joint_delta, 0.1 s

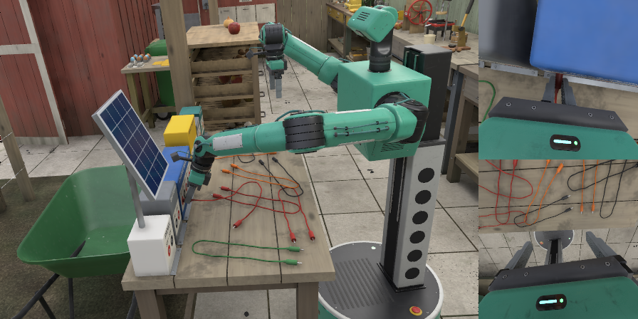R joints 123 40 -87 120 -56 98 -97, 403 -133 1171, 0 0 -100, 0 -100 0, 110. L joints 102 25 -117 79 85 -54 50, 774 145 908, 42 -5 -90, -13 -99 -1, 13. Torso joints 584. Base. Camera 686 1338 1610, -7 -90 -44, -99 12 -8

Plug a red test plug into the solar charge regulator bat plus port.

L501500500503499499503517 B500500500
